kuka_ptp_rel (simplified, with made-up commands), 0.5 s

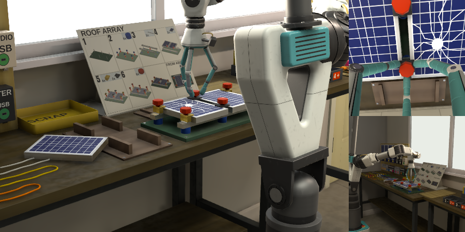R joints 127 49 -126 89 -71 78 156, 584 -266 72, 0 0 -100, 56 83 0, 31, tips 0 -22 199, 19 11 199, -19 11 199. Torso joints 253. Base. Camera -681 981 525, 71 -65 -29, -68 -74 0

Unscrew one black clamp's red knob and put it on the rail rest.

PTP_REL {A1 -2.80, A2 1.13, A3 4.60, A4 -0.21, A5 -2.26, A6 2.39, A7 -43.92}
GRIP(11.4)
SET_thumb({thumb_x 0.0, thumb_y 14.7, thumb_z -4.7})
SET_index({index_x -17.2, index_y -11.1, index_z -6.6})
SET_middle({middle_x 17.9, middle_y -9.1, middle_z -6.5})
